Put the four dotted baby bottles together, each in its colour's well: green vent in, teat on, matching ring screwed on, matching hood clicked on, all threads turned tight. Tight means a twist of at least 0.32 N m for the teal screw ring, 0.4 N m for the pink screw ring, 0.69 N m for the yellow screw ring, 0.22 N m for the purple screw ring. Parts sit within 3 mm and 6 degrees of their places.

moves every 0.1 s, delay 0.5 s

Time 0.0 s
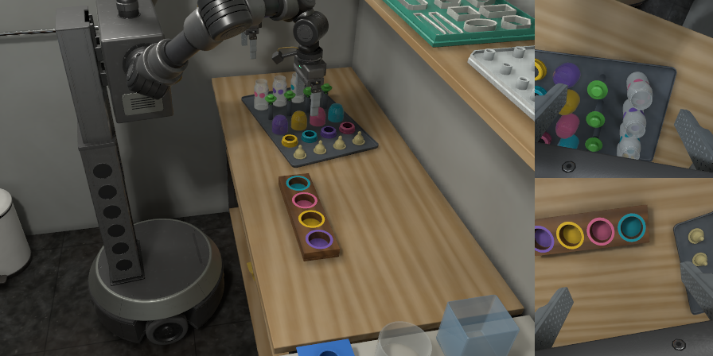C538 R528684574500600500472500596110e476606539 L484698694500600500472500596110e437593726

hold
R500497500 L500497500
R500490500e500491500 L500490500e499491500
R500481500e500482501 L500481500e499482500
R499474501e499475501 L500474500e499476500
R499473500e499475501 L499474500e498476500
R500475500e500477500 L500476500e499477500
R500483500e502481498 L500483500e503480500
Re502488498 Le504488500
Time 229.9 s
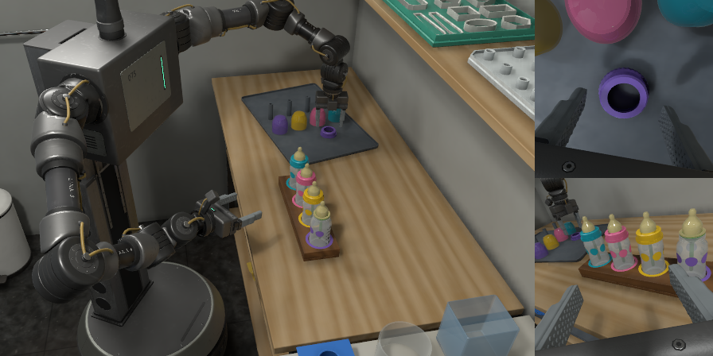C538 R488725514572520567568500427088e408685419 L557757663500600500600500499074e508656682

L500500500500500500470
hold
hold
hold
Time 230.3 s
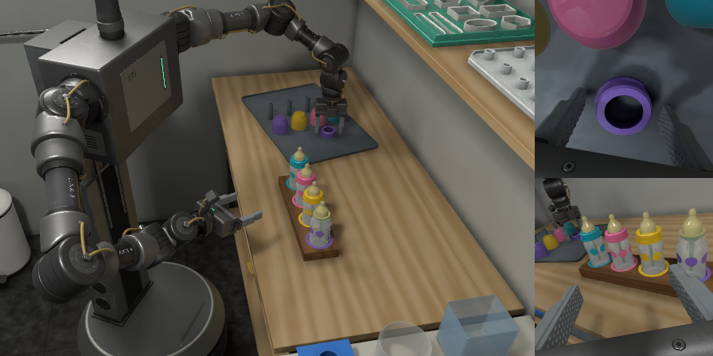C538 R488725514572520567568500427088e408685419 L557763662500600500600500499074e509660681

hold
hold
hold
hold
L500488499
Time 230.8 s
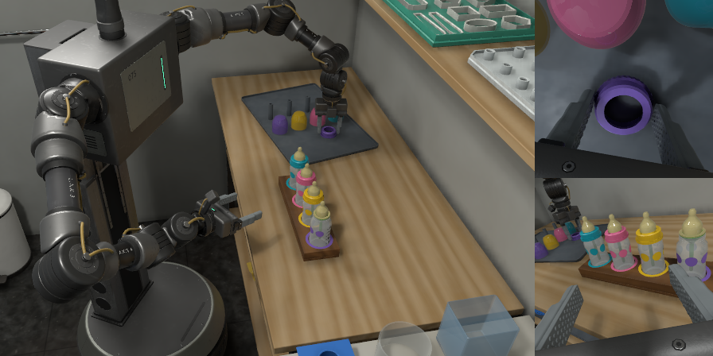C538 R488725514572520567568500427088e408685419 L557763662500600500600500499053e509660681

L500478497
L498472489500498500500e498483503
Re502499500 L495472479500496500500e501483500
L493473464500493500500e505485494
L492474453500491500500
L491479447500490500500
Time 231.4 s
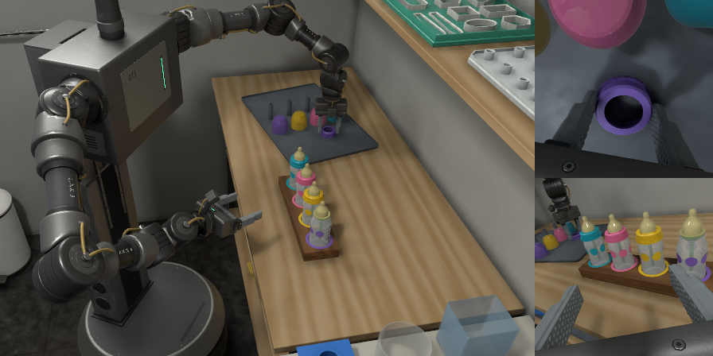C538 R488725514572520567568500427088e408685419 L557761662500600500600500499053e509660681

L491479444500489500500
L490479443500488501500
L489480443499488501500e514486469
L489481444499487500500e513482466
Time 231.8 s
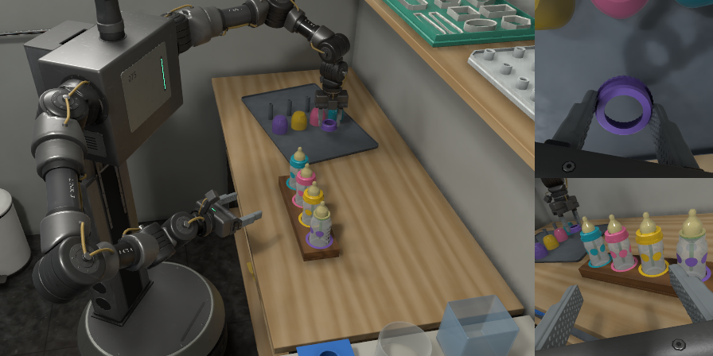C538 R488725514572520566568500427088e409684419 L556749652500600500600500505053e510652680

L490481444500487500500e513479460
L490481443500486500500e512480457
L490482444500486500500e510483457
L489483443500486500500e508484455
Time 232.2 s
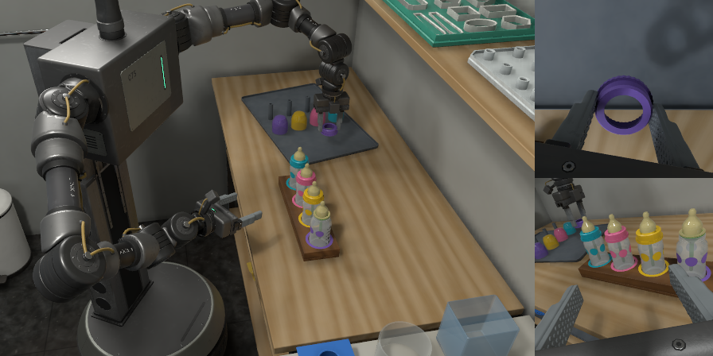C538 R488725514572520566568500427088e409684419 L553742633501600501598499519053e514650673

L490483443500486501500e505482453
L490482443499486501500
L490483444500486500500
L489483444500487500500e498486450
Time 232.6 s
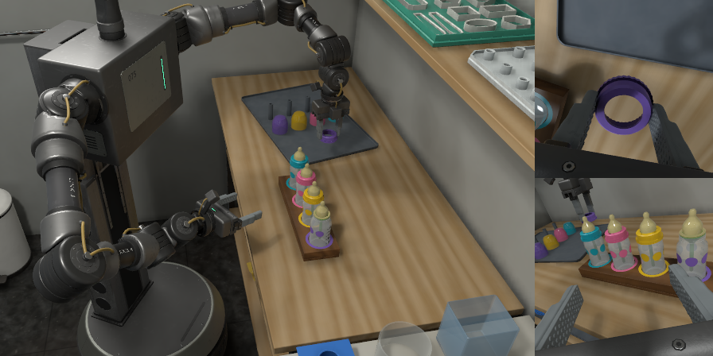C538 R488725514572520566568500427088e409684419 L550734610501600500593499536053e520643658

L490484443500487500500e494483447
L490483443499487500500
L489484443499487500500e489490448
L490484443500487500500e485489445
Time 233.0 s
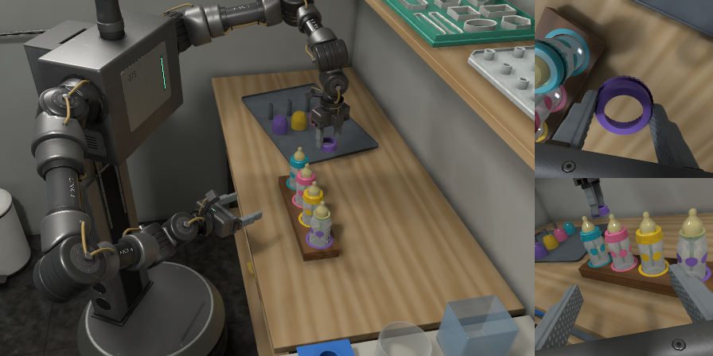C538 R488725514572520567568500427088e409684419 L547726585500600500583500555053e523636634

L491485444500487499500e482492444
L490486442500488499500e479498443
L489488443500489500500e475502443
L489491443499490500500
